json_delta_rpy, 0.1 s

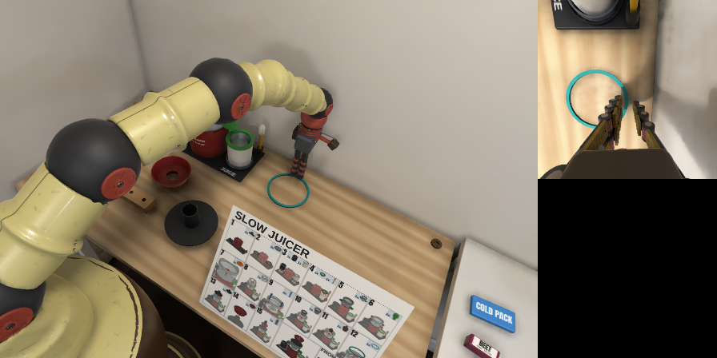R 765 -261 44, -1 1 -100, 99 -11 -1, 21. Base. Camera 8 -369 904, 61 17 -78, 37 -92 9

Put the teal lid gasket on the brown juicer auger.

{}
